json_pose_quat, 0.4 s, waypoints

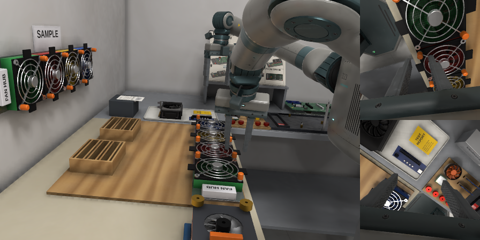R 463 -460 175, 0 0 -100, -86 -50 0, 100. L 427 28 86, -6 -33 -94, 99 -17 0, 39. Base. Camera 555 777 385, 4 -95 -30, -100 -7 6
{"right": {"position": [0.463, -0.460, 0.175], "rotation": [0.000, -0.867, 0.498, -0.002], "gripper": 0.100}, "left": {"position": [0.427, 0.028, 0.086], "rotation": [0.109, 0.753, 0.636, -0.129], "gripper": 0.039}, "base": [0.000, 0.000, 0.000]}

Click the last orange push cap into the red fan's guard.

{"right": {"position": [0.463, -0.461, 0.175]}, "left": {"position": [0.387, 0.073, 0.191], "rotation": [0.032, 0.763, 0.644, -0.039], "gripper": 0.090}}
